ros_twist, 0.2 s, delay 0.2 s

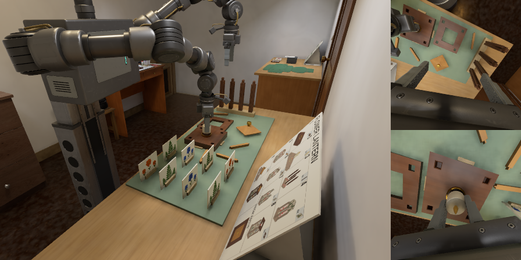R 480 118 876, 0 0 -100, 35 -94 0, 36. L 528 335 1134, 0 0 -100, 0 100 0, 110. Base. Camera 704 -717 1312, -28 84 -46, 95 31 -1

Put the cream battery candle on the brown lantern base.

right_twist: {linear: {x: -0.003, y: -0.001, z: -0.016}, angular: {x: 0.00, y: 0.00, z: 0.00}}
right_gripper: {position: 0.001}
left_twist: {linear: {x: 0.000, y: 0.000, z: 0.000}, angular: {x: 0.00, y: 0.00, z: 0.00}}
left_gripper: {position: 0.110}
cmd_vel: {linear: {x: 0.000, y: 0.000}, angular: {z: 0.00}}
